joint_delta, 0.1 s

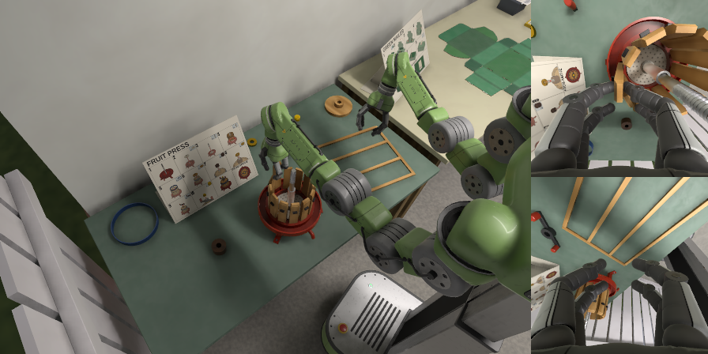R joints 30 -5 84 23 140 149 -99, 479 -334 194, -1 40 -92, -97 -22 -8, 35, tips 19 -26 147, 18 26 147, -18 26 147, -18 -26 146. L joints -16 37 46 16 42 -122 43, 641 42 198, 0 1 -100, -97 24 0, 6, tips 19 10 146, 18 -12 146, -18 -14 147, -18 32 147. Torso joints 777. Base. Camera 201 627 1220, 36 -43 -83, -77 -63 0

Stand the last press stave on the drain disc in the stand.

R500499501500500500500499t500500500i500499500m500500500r500501500 L500452539520502499496494t500482491i500526487m500500500r500500500 B500500500
